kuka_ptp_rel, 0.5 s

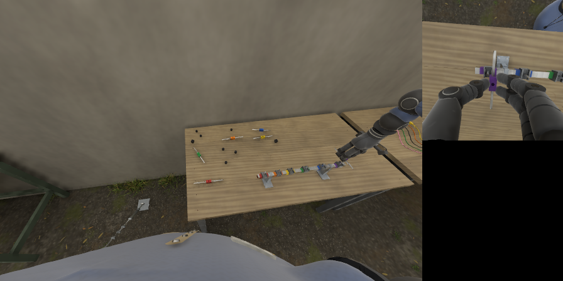R joints 105 72 -121 95 -73 3 4, 672 -661 170, 1 1 -100, -30 95 1, 11, tips 0 -17 176, 15 17 178, -15 17 178. Torso joints 855. Base. Camera 131 1 827, 63 11 -77, 16 -99 -1

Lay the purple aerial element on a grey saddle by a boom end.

PTP_REL {A1 -0.63, A2 0.36, A3 -0.70, A4 -1.13, A5 1.22, A6 -0.01, A7 -1.41}
GRIP(0.0)
SET_torso({t1 -1.0})
